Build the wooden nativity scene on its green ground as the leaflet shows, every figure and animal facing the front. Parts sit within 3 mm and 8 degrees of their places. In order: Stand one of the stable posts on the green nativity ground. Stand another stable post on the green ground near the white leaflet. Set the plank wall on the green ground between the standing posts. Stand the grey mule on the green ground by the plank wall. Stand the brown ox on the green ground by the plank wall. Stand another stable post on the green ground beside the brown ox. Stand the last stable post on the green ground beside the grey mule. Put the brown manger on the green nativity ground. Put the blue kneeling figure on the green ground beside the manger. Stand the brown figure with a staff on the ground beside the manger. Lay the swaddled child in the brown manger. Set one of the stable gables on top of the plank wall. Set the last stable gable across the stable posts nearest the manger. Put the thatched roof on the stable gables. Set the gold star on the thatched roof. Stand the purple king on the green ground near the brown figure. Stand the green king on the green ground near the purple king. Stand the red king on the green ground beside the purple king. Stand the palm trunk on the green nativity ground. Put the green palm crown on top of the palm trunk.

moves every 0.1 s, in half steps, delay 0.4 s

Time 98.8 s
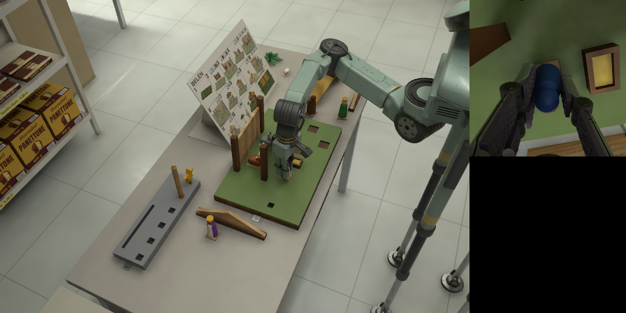C548 R523770475499600500565500576025e566720555

R500504500500500500516
hold
hold
hold
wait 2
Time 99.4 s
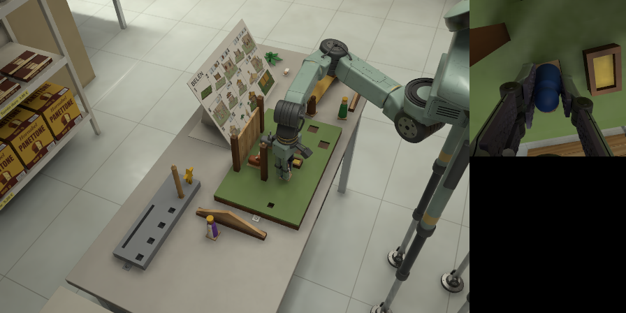C548 R523770475499600500565500576027e566720555

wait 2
R500476502
R500452502
R502436506
R507432514500498498500e516452501
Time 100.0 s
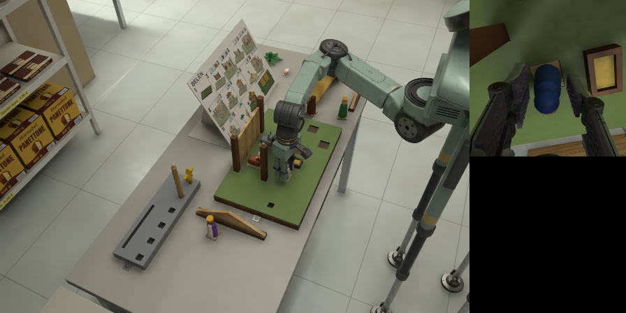C548 R523771475499600500565501576042e566720555

R511430528500494500500e536436511
R520432543500492500508
R528442565500488500500
R535458585500484500500e586476543
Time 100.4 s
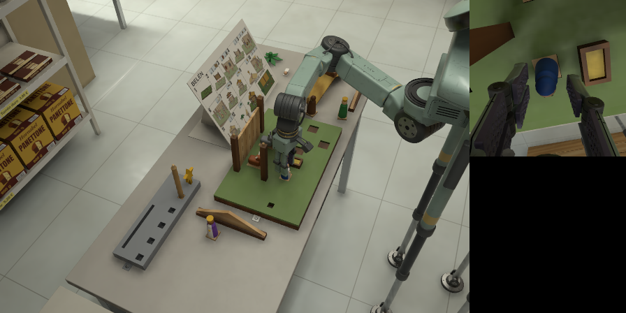C548 R523762476499600500565501576042e566716554

R542478599500482500500e604484548
R548490606502480500500e620484546
R548504608502480500500e618502540
R550510610502480498500e623502532
